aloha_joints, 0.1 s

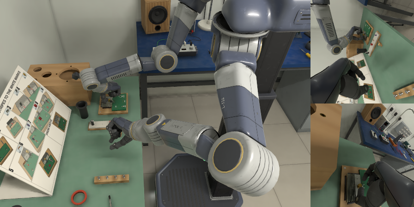R joints -31 37 25 44 -41 -105 133, 465 -153 33, -1 0 -100, -50 -87 0, 9, tips 18 30 107, 18 64 108, 7 43 74, -10 41 65, -22 40 58. L joints 76 76 -138 114 -27 -16 32, 418 194 151, 67 13 -73, -18 98 1, 4, tips 15 -33 125, 16 -60 125, 6 -44 74, -10 -40 66, -21 -39 59. Torso joints 710. Base. Camera 309 741 855, -5 -72 -69, -100 6 1
[1.331, 1.330, -2.410, 1.989, -0.469, -0.276, 0.551, 0.05, 0.015, -0.033, 0.125, 0.016, -0.060, 0.125, 0.006, -0.044, 0.074, -0.010, -0.040, 0.066, -0.021, -0.039, 0.059, -0.549, 0.645, 0.432, 0.772, -0.723, -1.834, 2.320, 0.09, 0.018, 0.030, 0.107, 0.018, 0.064, 0.108, 0.007, 0.043, 0.074, -0.010, 0.041, 0.065, -0.022, 0.040, 0.058, 0.710, 0.000, 0.000, 0.000]

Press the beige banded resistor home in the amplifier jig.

[1.331, 1.330, -2.410, 1.990, -0.469, -0.276, 0.551, 0.04, 0.015, -0.032, 0.124, 0.015, -0.061, 0.126, 0.006, -0.044, 0.073, -0.010, -0.040, 0.066, -0.021, -0.039, 0.059, -0.558, 0.607, 0.402, 0.887, -0.729, -1.873, 2.186, 0.09, 0.018, 0.030, 0.107, 0.018, 0.064, 0.108, 0.007, 0.044, 0.073, -0.010, 0.040, 0.065, -0.021, 0.040, 0.059, 0.710, 0.000, 0.000, 0.000]
